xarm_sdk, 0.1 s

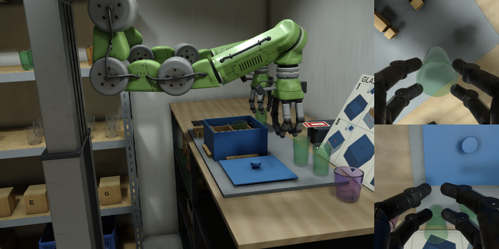R 524 -261 153, 0 0 -100, -3 100 0, 10, tips 18 -13 146, 18 13 146, -18 13 146, -18 -14 147. L 618 225 101, 0 0 -100, 70 71 0, 36, tips 19 26 147, 18 -26 147, -18 -25 147, -18 27 147. Base. Camera 134 -1187 452, 12 96 -26, 99 -14 -5
right.set_servo_cartesian([524.1, -261.5, 153.4, -179.9, 0.2, -178.4])
right.set_gripper_position(69)
right.move_thumb(18.5, -13.5, 146.3)
right.move_index(18.4, 12.7, 146.2)
right.move_middle(-18.4, 13.2, 146.2)
right.move_ring(-18.4, -13.6, 146.6)
left.set_servo_cartesian([617.8, 224.9, 100.8, 179.9, 0.0, 135.6])
left.set_gripper_position(241)
left.move_thumb(18.9, 26.0, 146.6)
left.move_index(18.4, -25.6, 147.0)
left.move_middle(-18.4, -25.2, 146.9)
left.move_ring(-18.4, 26.6, 147.1)
base.move(0.0, 0.0, 0.0)

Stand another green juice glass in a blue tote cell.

right.set_gripper_position(70)
right.move_index(18.4, 12.4, 146.0)
right.move_middle(-18.4, 13.3, 146.1)
right.move_ring(-18.4, -13.8, 147.0)
left.set_servo_cartesian([618.0, 224.9, 101.1, 180.0, 0.0, 135.6])
left.set_gripper_position(117)
left.move_thumb(18.9, 11.0, 141.1)
left.move_index(18.4, -2.6, 138.4)
left.move_middle(-18.4, -2.7, 138.2)
left.move_ring(-18.4, 2.6, 138.5)
base.move(-0.2, 0.1, 0.0)
